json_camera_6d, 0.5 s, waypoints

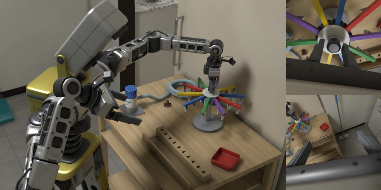R -39 41 1183, 77 28 58, 36 56 -75, 110. L 323 -36 1897, 0 83 56, -9 55 -83, 42. Base. Camera 1236, 1 -83 -55
{"right": {"position": [-0.039, 0.041, 1.183], "rotation": [0.532, -0.780, -0.330, 0.358, 0.560, -0.747], "gripper": 0.110}, "left": {"position": [0.323, -0.036, 1.897], "rotation": [0.996, 0.051, -0.069, -0.086, 0.553, -0.829], "gripper": 0.042}, "base": [0.000, 0.000, 0.000]}

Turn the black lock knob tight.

{"right": {"position": [-0.039, 0.041, 1.183], "rotation": [0.532, -0.780, -0.330, 0.358, 0.560, -0.747], "gripper": 0.110}, "left": {"position": [0.323, -0.036, 1.897], "rotation": [0.593, -0.445, 0.670, 0.805, 0.335, -0.490], "gripper": 0.042}, "base": [0.000, 0.000, 0.000]}
